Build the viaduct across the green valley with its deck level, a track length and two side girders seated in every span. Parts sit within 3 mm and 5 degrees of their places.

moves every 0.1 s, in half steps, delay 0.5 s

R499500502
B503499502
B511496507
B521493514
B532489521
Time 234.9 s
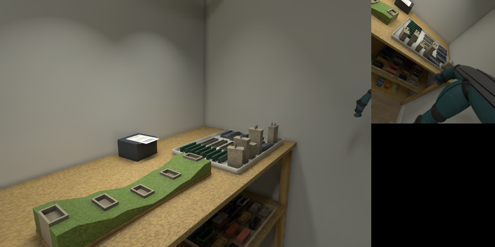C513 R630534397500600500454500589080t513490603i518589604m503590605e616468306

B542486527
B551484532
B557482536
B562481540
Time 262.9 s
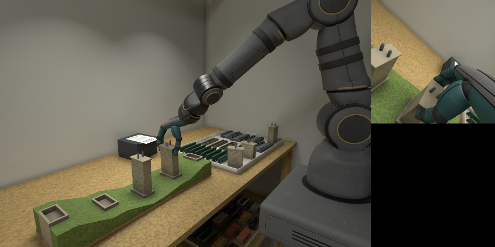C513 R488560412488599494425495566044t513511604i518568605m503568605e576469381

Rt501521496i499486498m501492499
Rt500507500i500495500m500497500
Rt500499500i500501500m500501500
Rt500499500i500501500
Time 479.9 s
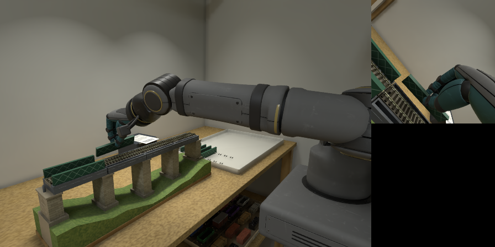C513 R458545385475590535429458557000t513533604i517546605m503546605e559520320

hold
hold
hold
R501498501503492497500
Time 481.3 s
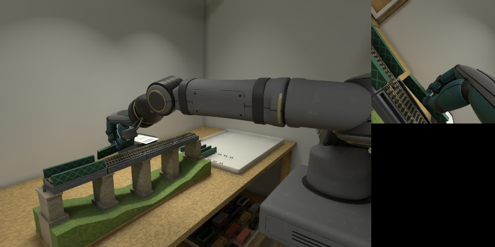C513 R458546385475590535424459550000t513533604i518546605m503545605e560516321

R490502507474504478500
R493502510472502482500
R494502511473500487500
R497504511476500492500
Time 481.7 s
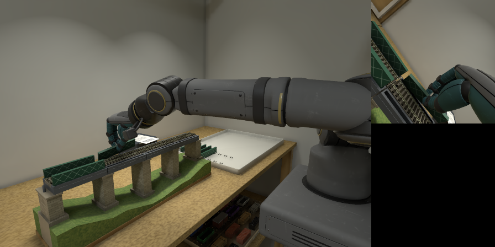C513 R458547384478592533423463552000t513533604i518546605m503545605e560516321

R498506510482502498500
R501504507487500501500
hold
hold
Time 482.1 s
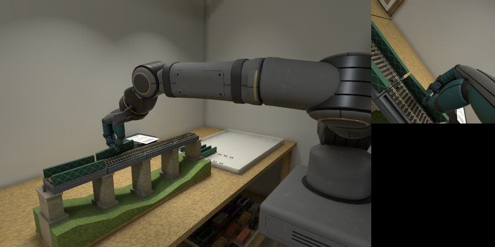C513 R457547385491598518420482557000t513533604i518546605m503545605e554510327

hold
R500500503
Re505476511
Re511448529
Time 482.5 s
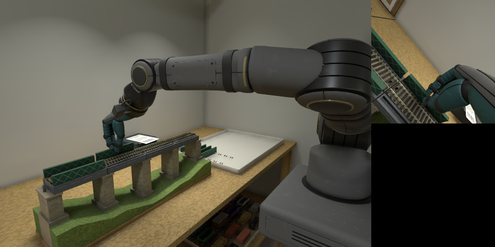C513 R457548386493600507420490559000t513533604i518546605m503545605e552505332

Re516430543
R501498501500500500500e514432550
Re513440551
Re510446554
Re507454554
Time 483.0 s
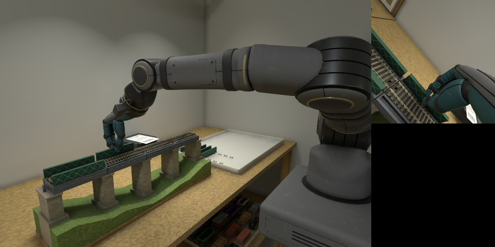C513 R457549386493600507420490559000t513533604i518546605m503545605e552504333

Re507460554
Re504466554
Re504472554
R500498503e501476554
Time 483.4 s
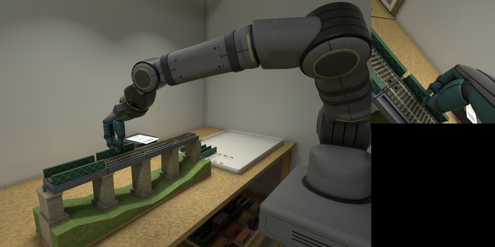C513 R457549386493600507420491559000t513533604i518546605m503545605e555492341

Re501480554
Re500482552
Re500488541
R501498501
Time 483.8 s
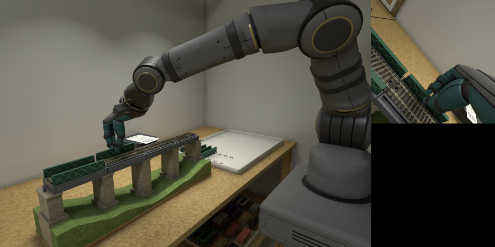C513 R457549386493600507420491559000t513533604i518546605m503545605e556484351

hold
hold
hold
Rt501507498i500496499m500497499
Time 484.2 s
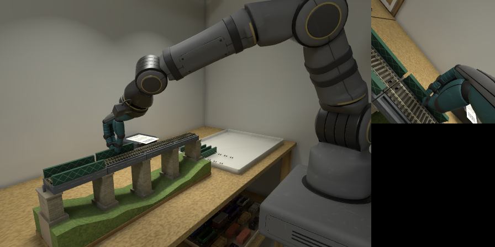C513 R457549386493600507420490559000t513533604i518546605m503545605e557480361

Rt499500500i500499500m500499500
Rt500499500i500501500m500501500
Rt500499500i500502500m500502500
Rt500499500i500502500m500503500
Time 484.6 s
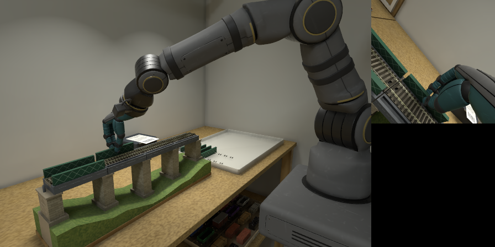C513 R457548386493600507420490559000t513533604i518546605m503545605e557479363

Rt500498500i500503500m500503500
Rt500496500i500504500m500505500
Rt500496500i500504500
Ri500502500m501503500
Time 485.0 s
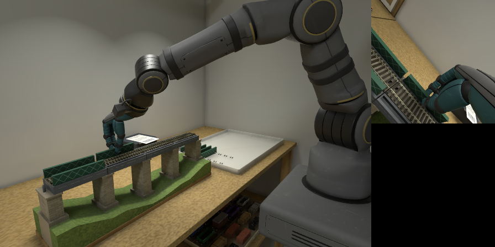C513 R457548386493600507420490559003t513531605i518547605m503546605e557479363

hold
hold
hold
hold
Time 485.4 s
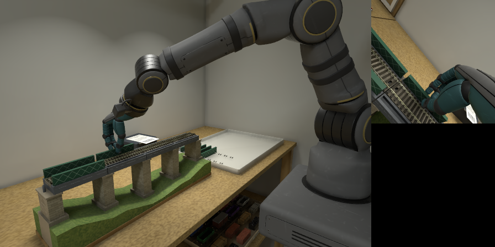C513 R457548386493600507420490559010t513528605i518551605m503551605e557479363

hold
R500490503
R500474503
R503462511
R508458529
R515462557
R526472586500502500500
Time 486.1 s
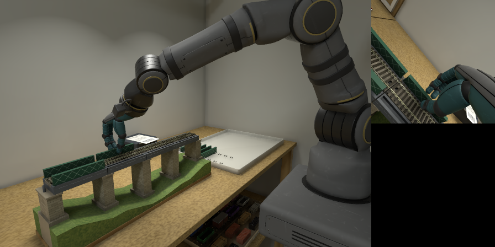C513 R457548386493600507420490559014t513526605i518553605m504553605e557479363

R540486609
R551498617500504500500
R559508615
R566516611499504499500
